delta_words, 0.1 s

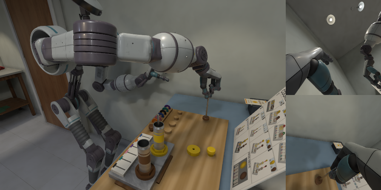R 330 361 782, 5 100 2, 93 -5 36, 0, tips 21 44 153, 25 67 155, 9 55 89. L 145 295 1070, 87 2 -50, 3 100 8, 119, tips 21 14 152, 30 -130 154, 6 -130 154. Base. Camera 543, -2 40 92, 100 5 0

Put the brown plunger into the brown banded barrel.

R left 21 up 35 near 21t501509497i502490497m500500496 L left 1t500500500i500500500m500500500 B500500500
